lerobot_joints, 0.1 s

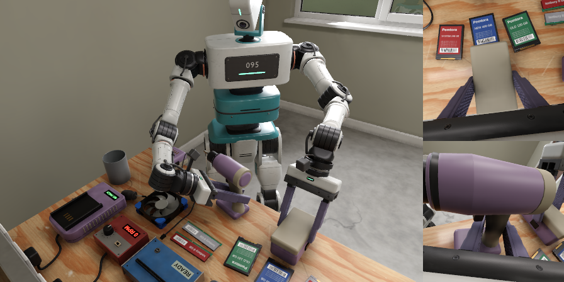R joints 51 21 -20 56 -88 99 -92, 556 -109 61, -11 87 -48, 96 22 17, 34. L joints 79 2 -62 39 -113 73 -13, 694 12 52, 30 -30 -91, -70 -71 0, 76. Torso joints 384. Camera 1210 -236 693, -84 5 -54, 9 99 -4
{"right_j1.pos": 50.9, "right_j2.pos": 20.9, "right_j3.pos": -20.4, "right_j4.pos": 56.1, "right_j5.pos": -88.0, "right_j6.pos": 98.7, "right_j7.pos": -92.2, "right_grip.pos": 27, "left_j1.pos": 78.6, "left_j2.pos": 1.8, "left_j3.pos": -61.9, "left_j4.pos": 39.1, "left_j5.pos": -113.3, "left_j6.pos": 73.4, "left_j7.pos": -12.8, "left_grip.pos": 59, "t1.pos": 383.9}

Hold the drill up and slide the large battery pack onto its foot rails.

{"right_j1.pos": 50.9, "right_j2.pos": 20.9, "right_j3.pos": -20.3, "right_j4.pos": 56.2, "right_j5.pos": -88.0, "right_j6.pos": 98.6, "right_j7.pos": -92.4, "right_grip.pos": 0, "left_j1.pos": 78.6, "left_j2.pos": 1.7, "left_j3.pos": -62.0, "left_j4.pos": 39.0, "left_j5.pos": -113.3, "left_j6.pos": 73.4, "left_j7.pos": -12.8, "left_grip.pos": 51, "t1.pos": 383.9}
